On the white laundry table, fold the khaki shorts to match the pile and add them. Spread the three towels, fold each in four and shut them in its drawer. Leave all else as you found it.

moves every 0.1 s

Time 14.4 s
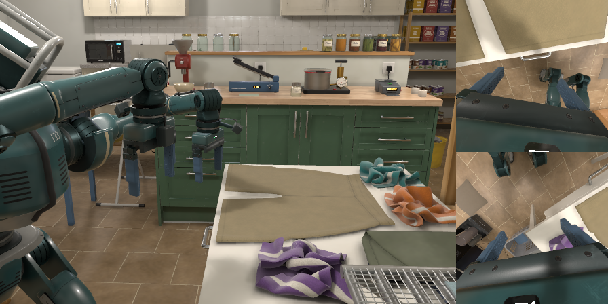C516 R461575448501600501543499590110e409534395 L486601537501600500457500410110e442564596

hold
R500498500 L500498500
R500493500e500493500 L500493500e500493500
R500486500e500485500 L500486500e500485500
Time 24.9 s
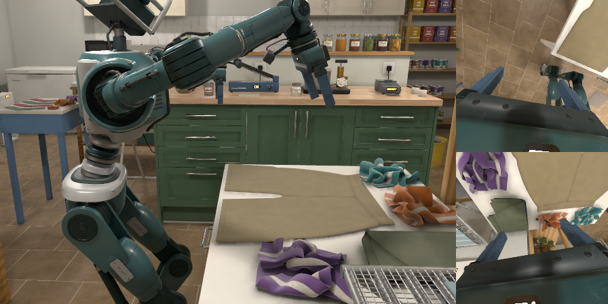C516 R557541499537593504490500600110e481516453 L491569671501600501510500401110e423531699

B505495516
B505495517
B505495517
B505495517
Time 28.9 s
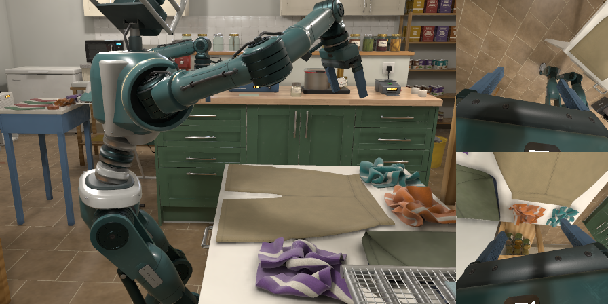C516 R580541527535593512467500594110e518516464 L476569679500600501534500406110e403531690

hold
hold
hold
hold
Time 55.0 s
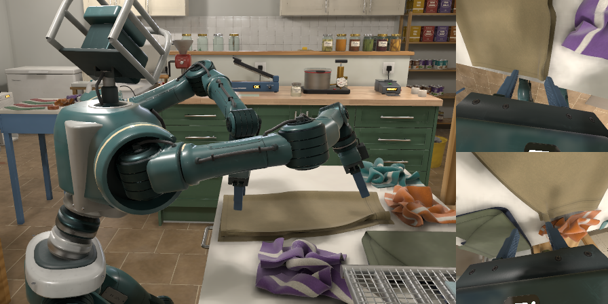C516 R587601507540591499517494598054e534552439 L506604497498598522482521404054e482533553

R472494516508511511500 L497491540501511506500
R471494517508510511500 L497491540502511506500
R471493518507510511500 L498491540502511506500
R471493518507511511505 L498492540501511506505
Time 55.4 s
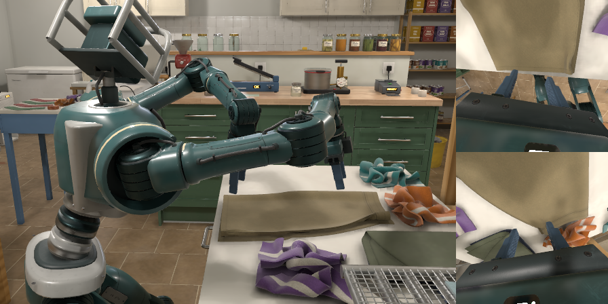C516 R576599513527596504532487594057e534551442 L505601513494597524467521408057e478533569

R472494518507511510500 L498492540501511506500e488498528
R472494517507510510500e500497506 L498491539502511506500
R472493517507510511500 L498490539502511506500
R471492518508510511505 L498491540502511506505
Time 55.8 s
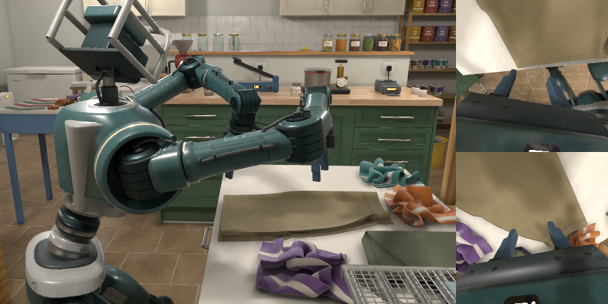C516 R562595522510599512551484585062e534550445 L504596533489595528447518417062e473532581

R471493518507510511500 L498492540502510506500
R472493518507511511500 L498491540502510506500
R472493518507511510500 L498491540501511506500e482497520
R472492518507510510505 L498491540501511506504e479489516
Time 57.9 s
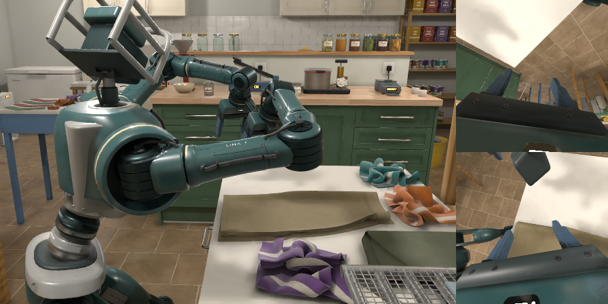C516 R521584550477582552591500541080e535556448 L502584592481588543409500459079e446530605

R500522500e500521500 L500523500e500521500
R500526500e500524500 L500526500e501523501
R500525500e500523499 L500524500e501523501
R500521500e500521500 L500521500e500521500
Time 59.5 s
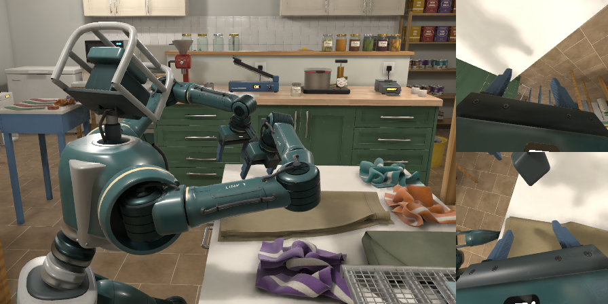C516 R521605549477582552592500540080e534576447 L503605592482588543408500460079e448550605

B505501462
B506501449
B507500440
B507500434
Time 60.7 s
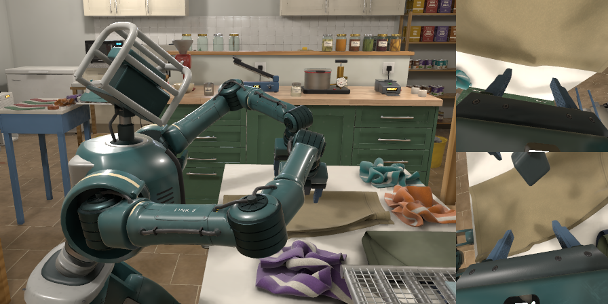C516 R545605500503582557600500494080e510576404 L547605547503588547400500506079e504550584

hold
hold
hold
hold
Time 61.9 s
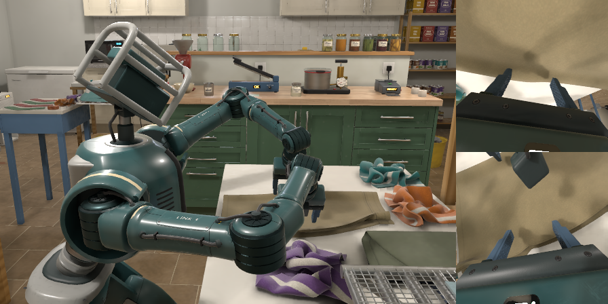C516 R545621502503582557600500494080e511583403 L547621548503588547400500506079e507557585

R499511501 L500511501
hold
hold
hold
R500502500 L500503500
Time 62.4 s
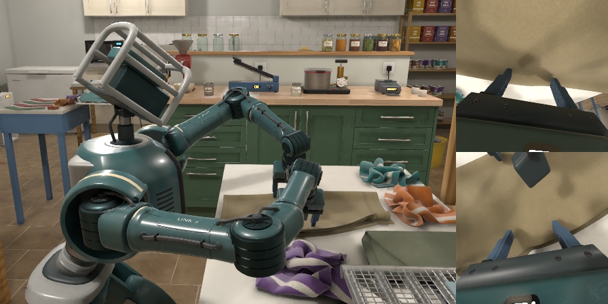C516 R544623502503582557600500494080e511585403 L547623549503588547400500506079e507557585

R500505500 L500505500
R500507500 L500507500
R500506500 L500506500
R500506500 L500506500
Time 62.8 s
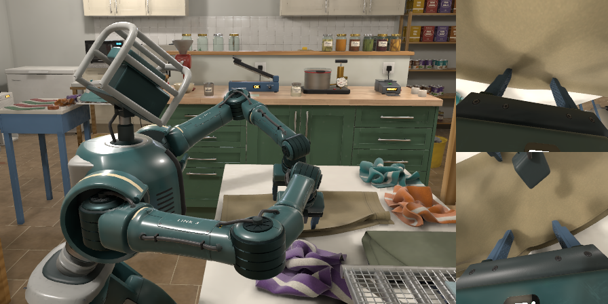C516 R544625502503582557600500494080e511586403 L547625549503588547400500506079e508558585

R500506500500500500497 L500506500
L500504500
hold
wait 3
R500504499500500500496 L500503500500500501494
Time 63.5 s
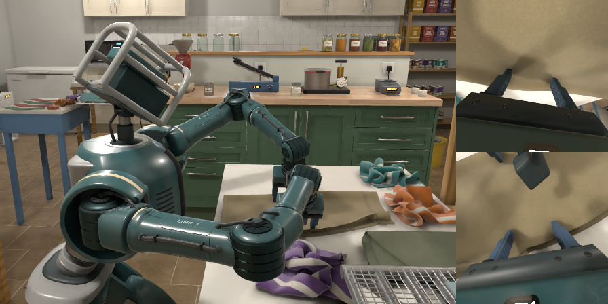C516 R544626502504582558600500494077e511587403 L547626548503588547400501506079e508559585

hold
hold
R501504500499500501500
R501504500499500501493 L500503500500500500493
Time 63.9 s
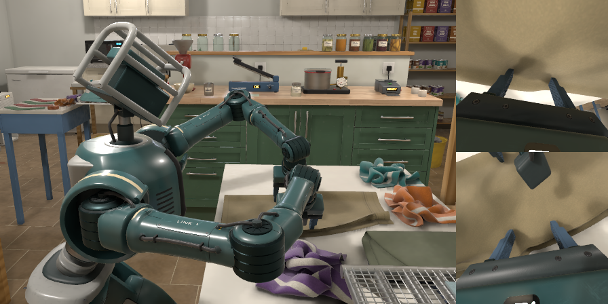C516 R544626502504581558600500494073e511587403 L547626548503588547400500506074e508559585

hold
hold
hold
R500503499499500500494 L500503500500500501494
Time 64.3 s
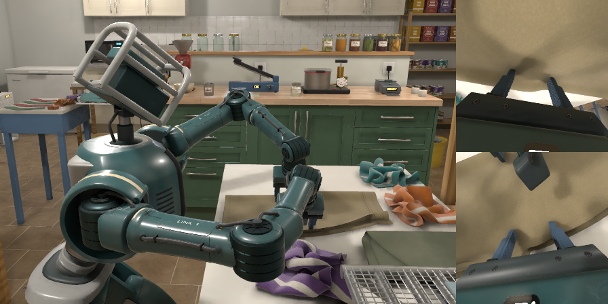C516 R544626502504581558600500494063e511587403 L547626548503588547400501506063e508559585

hold
R500504500
hold
R500504500499500501494 L500503501499500500493
hold
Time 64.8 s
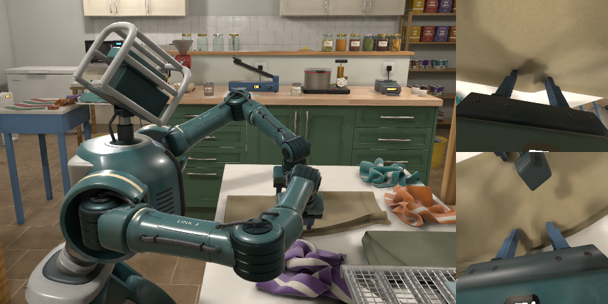C516 R544626502504582558600500494056e511587403 L547626548503588547400501506055e508559585

hold
hold
R500503499500500500493 L500503501500500501494
hold
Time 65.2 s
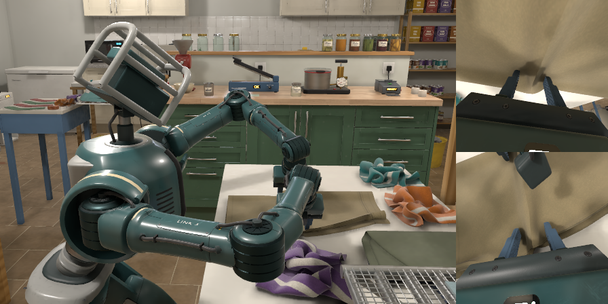C516 R544626502504581558600500494049e511587403 L547626548503588547400500506050e508559585

hold
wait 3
R501504500499500501493 L500503500500500500492
hold
hold
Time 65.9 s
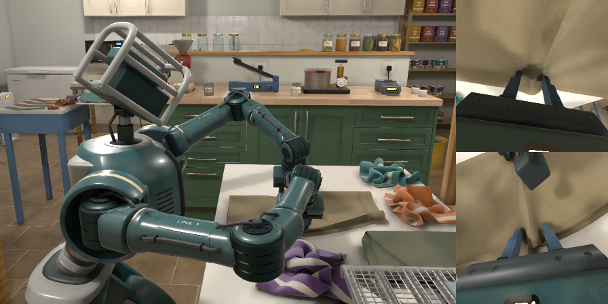C516 R544626502503581558600500494042e511587403 L547626548503588547400501506042e508559585

hold
R500504499499500500492 L499503501500500501493
hold
hold
hold
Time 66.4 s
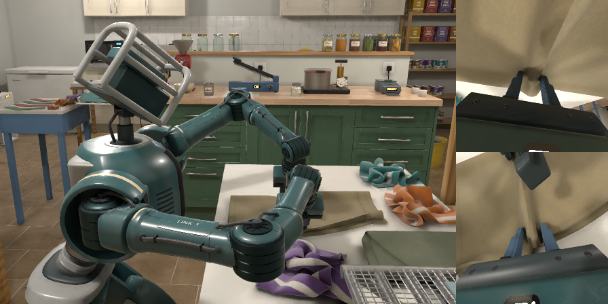C516 R544626502504581558600500494035e511587403 L547626548503588547400500506035e508559585

R500504499499500501493 L500503501500500500492
hold
R501504500499500500500
hold
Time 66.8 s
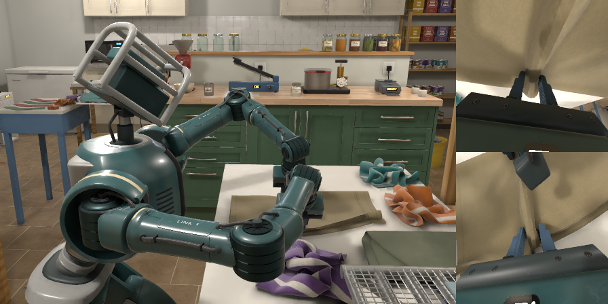C516 R544626502503581558600500494028e511587403 L547626548503588547400501506028e508559585

R501504499499500500492 L500503501500500501493
hold
hold
hold
R501504500499500500492 L500503500500500500492
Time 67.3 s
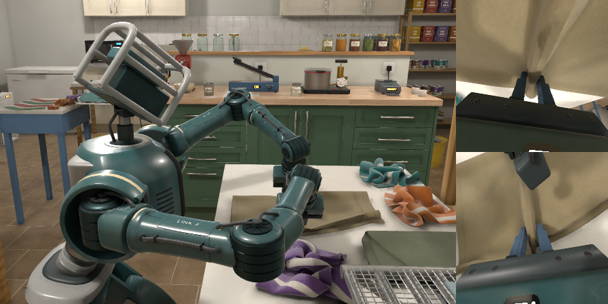C516 R544626502503581558600500495021e511587403 L547626548503588547400500506022e508559585

hold
hold
hold
R501504499499500501494 L500503501500500501493
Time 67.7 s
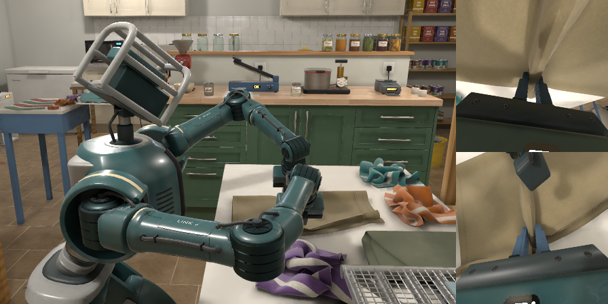C516 R544625502503582558600500495012e511587403 L547626548503588547400501506012e508559585

hold
hold
hold
R501505499499500500495 L500504500500500500495
R500505499499500500495
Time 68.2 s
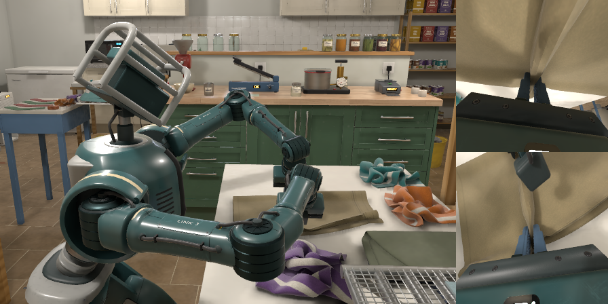C516 R544625502503582558600500495008e511587403 L547626548503588547400500506009e508559585

L500504501500500501495
R501505499 L500504501499500501495
hold
hold
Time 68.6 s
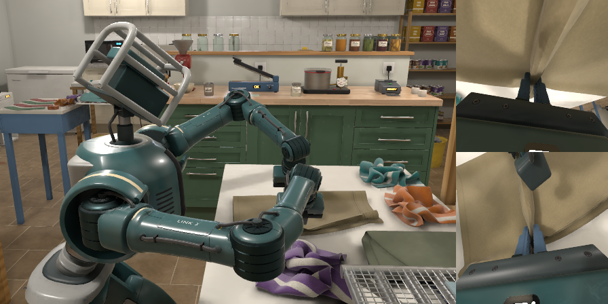C516 R544625502503581558600500495008e511587403 L547626548503588547400500506009e508559585

hold
hold
R501498499499501500500 L500496501501500500500
R501490499500501500500 L501488501502501500500
R501484499 L501483500
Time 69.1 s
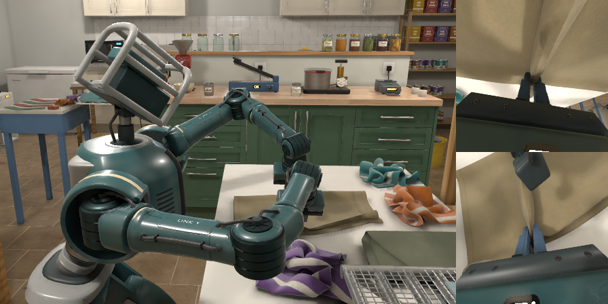C516 R544622502503581558600500494008e511586403 L547623548503588548400500507008e508558585

R501481499501501500500 L501481500501502500500
R501480500 L502480501502502500500e496488497
R501479499500501500500 L503479500502502500500
R501479500502502500500 L504478500503503499500
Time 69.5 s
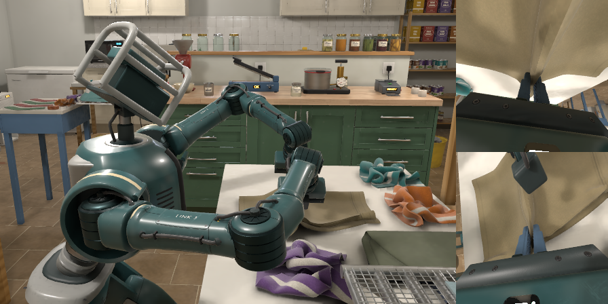C516 R545613502504581559600500493008e511582403 L548613548505587550400500510008e506554584

R501478500503504499500 L504478501504506499500
R501477499503505499500 L505477500505507499500
R501476499503504499500 L506477499505507499500e494483490
R502476499503504500500 L507476499505507499500e491478488
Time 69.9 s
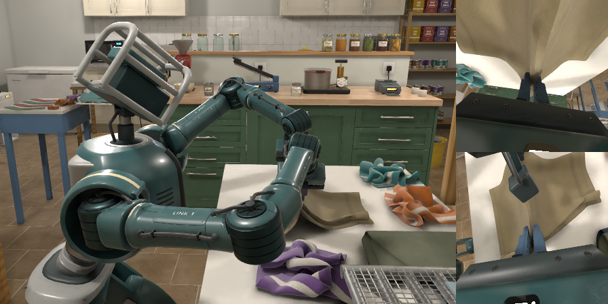C516 R545605502509578562599499487008e510578402 L550605548511583554402500519008e504548581

R502475499504504500500 L507474499505507499500e492483490
R502473499504504499500e496487497 L508474499505507498500e495488492
R502473499503504499500 L510474498505507498500e496490492
R502472498503504500500 L510473498505507499500e497490491
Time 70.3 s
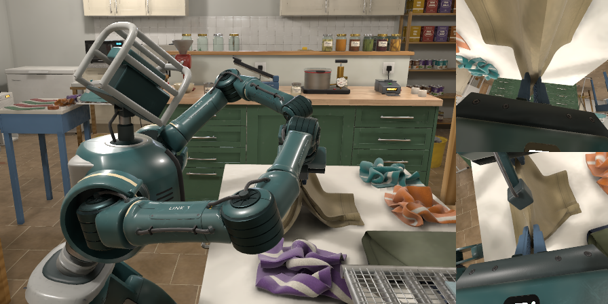C516 R546592502514574566598499480008e508573401 L554591547519579559405500530008e502542577

R502472498503505500500 L511472498505507499500e493486489
R502470498504505499500 L511471497505506498500e490482486
R502472498504504499500 L510473497504506498500e492486488
R502483498 L507483499503504499500
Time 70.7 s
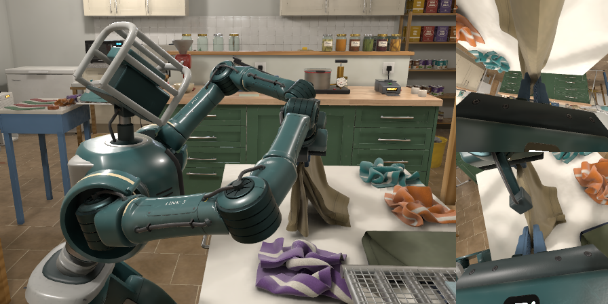C516 R547580501518571568597500474008e507568400 L558579545526575561408500539008e499536572

R500494499
hold
hold
hold
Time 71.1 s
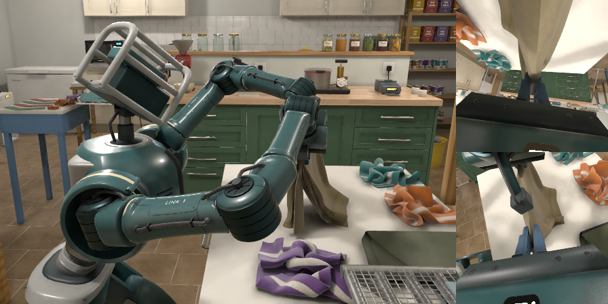C516 R547579501518571568597500474008e507567401 L559579546526574562408500539008e498535571

hold
hold
hold
hold
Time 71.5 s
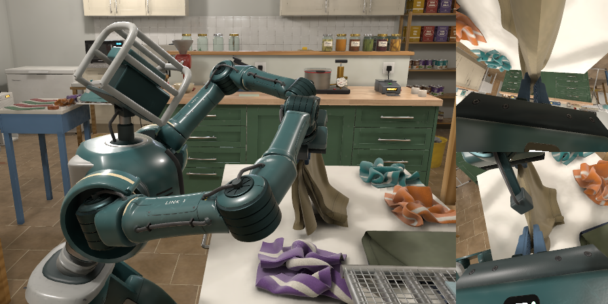C516 R547579501518571568597500474008e507567401 L559579546526574562408500539008e498535571

R503487499501503500500 L506489500502505498500
R506475500502505499500 L513476500504509497500
R506471501503506498500 L515472499505510497500
R507473500503506499500 L516474499506510496500
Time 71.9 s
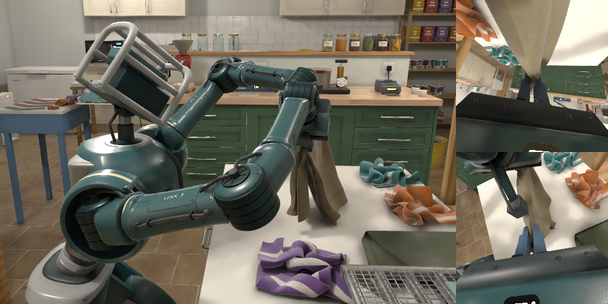C516 R549569501524568569595500467007e506563402 L564569545536570562413500550008e497534570

R507474500503506499500 L518475499506511496500
R508476501503506499500 L519477499505511496500e495494495
R509479501503506499500 L519480499505511496500
R509481501503506499500 L520482499506511496500
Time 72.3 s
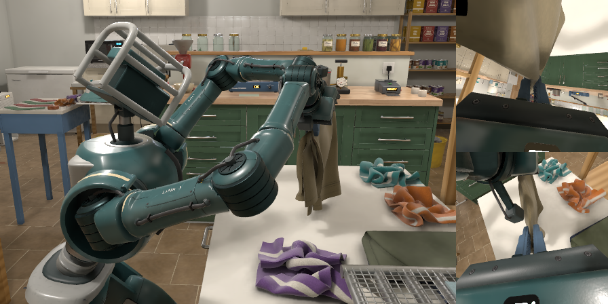C516 R552561502530566569592501460007e505559405 L571560544547565560421500562008e496531568

R510482501502506498500 L522484498505512495500
R511484501502507498500 L524486497504514495500
R512486501502508498500 L525488497504515494500
R513486501502508498500 L526488497504515494500
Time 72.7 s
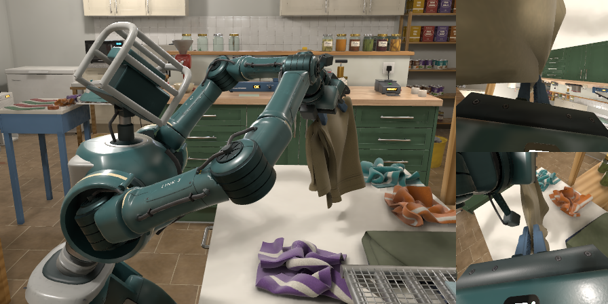C516 R558553503539563568587500450007e505555408 L582553542565556551437501578008e496532568

R513487501502508498500 L527489497503515494500
R514488502502508498500 L528490497503515494500
R515489502502508498500 L530492496504515494500e503505505
R515490502502507498500 L531493496504515494500
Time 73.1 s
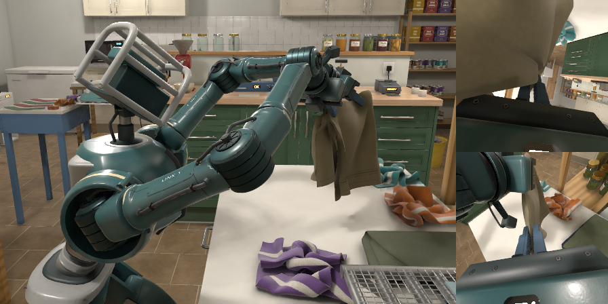C516 R564549505548560564580500441007e504551412 L594548539579549538456501590008e497534570

R516492501502507498500 L532494495504515494500
R515494501502507499500 L531496496503514494500
R509496500502505499500 L520499500502508496500
R502497499
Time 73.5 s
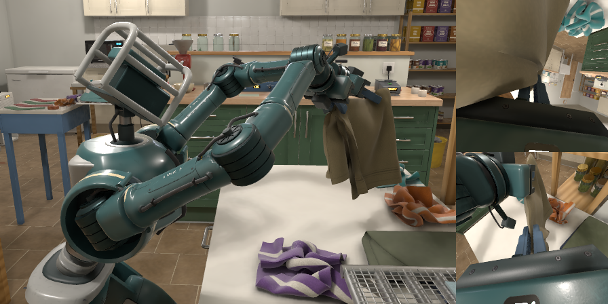C516 R570547506553558562575500434007e505550416 L603546537586543526471500596009e500537571

hold
hold
L503502504
hold
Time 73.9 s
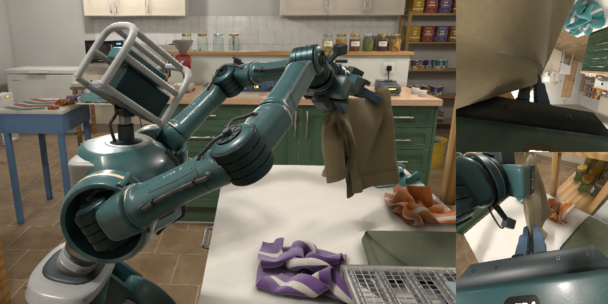C516 R570547506554558562575500434007e505550416 L603546537586543526471500596009e500537571

hold
hold
hold
hold
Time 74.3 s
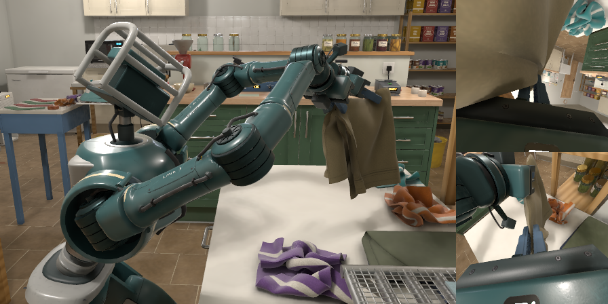C516 R570547506554558562575500434007e505550416 L603546537586543526471500596009e500537571

hold
hold
hold
hold
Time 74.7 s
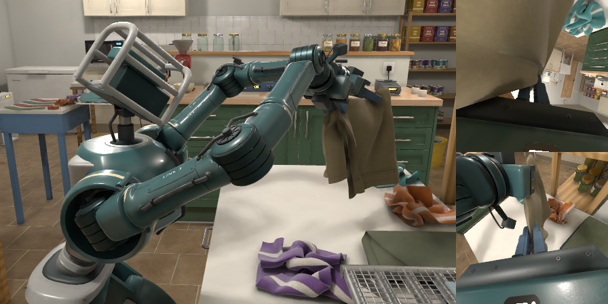C516 R570547506554558562575500434007e505550416 L603546537586543526471500596009e500537571

hold
hold
hold
hold
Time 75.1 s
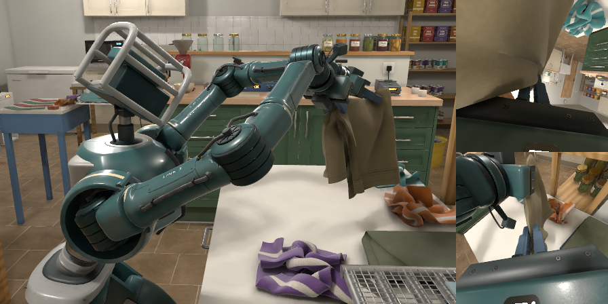C516 R570547506554558562575500434007e505550416 L603546537586543526471500596009e500537571

hold
hold
hold
hold
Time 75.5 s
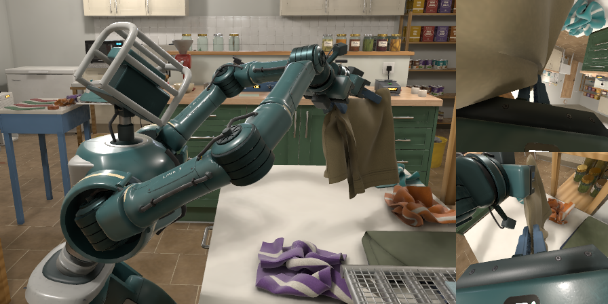C516 R570547506554558562575500434007e505550416 L603546537586543526471500596009e500537571

hold
hold
hold
hold
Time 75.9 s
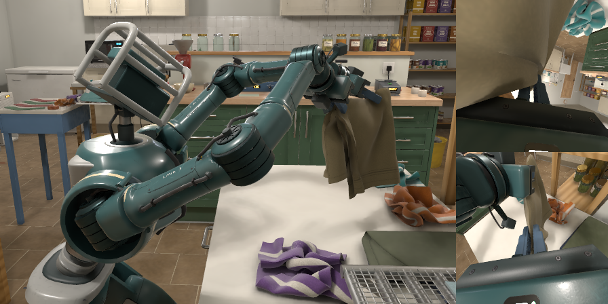C516 R570547506554558562575500434007e505550416 L603546537586543526471500596009e500537571

hold
hold
hold
hold
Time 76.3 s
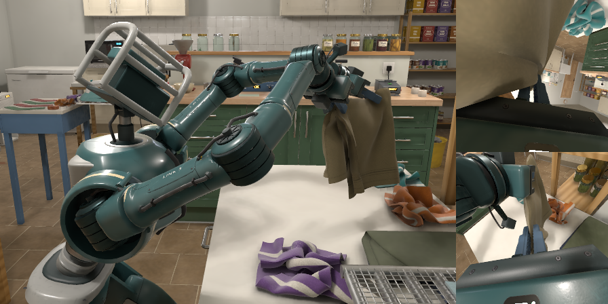C516 R570547506554558562575500434007e505550416 L603546537586543526471500596009e500537571

hold
hold
hold
hold
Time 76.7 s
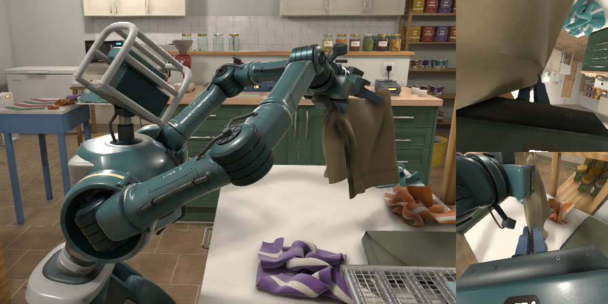C516 R570547506554558562575500434007e505550416 L603546537586543526471500596009e500537571

hold
hold
hold
hold
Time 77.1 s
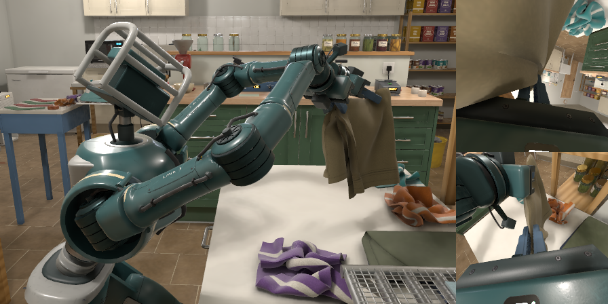C516 R570547506554558562575500434007e505550416 L603546537586543526471500596009e500537571

hold
B500500497
B500500486
B500499471
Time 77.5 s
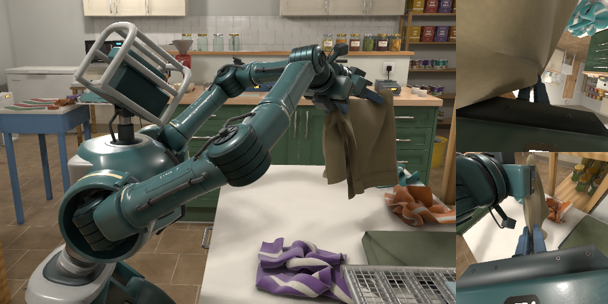C516 R570547502555558560573500432007e503550414 L604546532587543524474500597009e502537570

B500499456
B500499445
B500498437
B500498432
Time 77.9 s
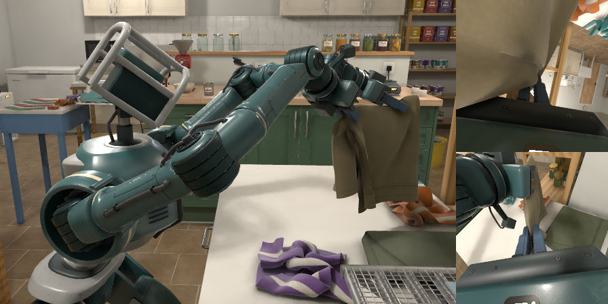C516 R569547476565558549560500420007e490550403 L608546500590543508491500600008e513537557

B500498430
B500499433
B500499440
B500499449
